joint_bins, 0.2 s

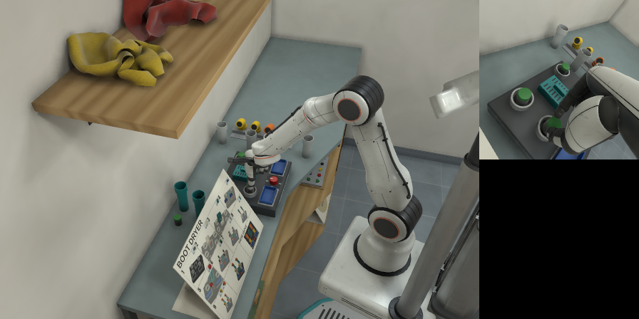R joints 5 22 122 -77 27 108, 606 -109 112, 5 10 -99, 57 -82 -5, 9, tips 22 46 177, 22 88 178, 10 64 89, -15 61 80, -31 59 72. Torso joints 584. Base. Camera -11 868 1283, 42 -61 -67, -84 -55 -2

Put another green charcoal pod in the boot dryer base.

128 132 128 119 126 139 0 128 128 128 128 128 128 128 128 128 128 128 128 128 128 128 128 128 128 128
